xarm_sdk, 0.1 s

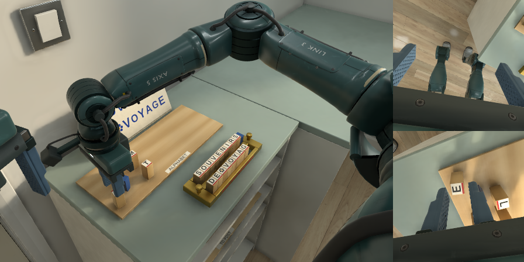R 517 -123 78, 0 -1 -100, 93 -36 0, 28. L 471 94 283, 0 0 -100, 0 -100 0, 110. Base. Camera 226 162 558, 27 -70 -66, -92 -39 3
right.set_servo_cartesian([516.6, -122.9, 78.1, -179.9, 0.6, 68.8])
right.set_gripper_position(217)
left.set_servo_cartesian([471.2, 94.2, 283.5, -180.0, 0.0, 0.0])
left.set_gripper_position(850)
base.move(0.0, 0.0, 0.0)

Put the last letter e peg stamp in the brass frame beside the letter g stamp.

right.set_servo_cartesian([515.4, -122.4, 65.9, -180.0, 0.3, 68.0])
left.set_servo_cartesian([471.2, 94.1, 283.5, -180.0, 0.0, 0.0])
